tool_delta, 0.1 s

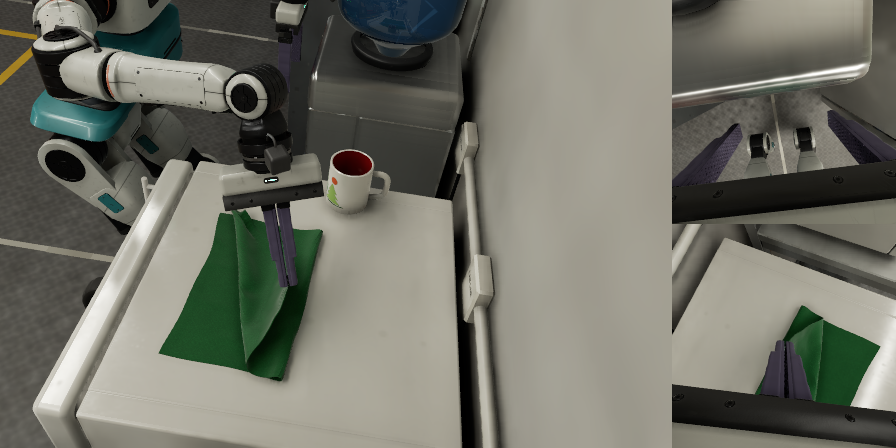R -8 607 500, 20 91 -36, -97 15 -17, 2. L -40 642 1123, 0 100 0, -12 0 -99, 128. Camera 717, 7 70 71, 99 -10 0

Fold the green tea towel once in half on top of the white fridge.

R516539486508490508499 L500500500500500500500
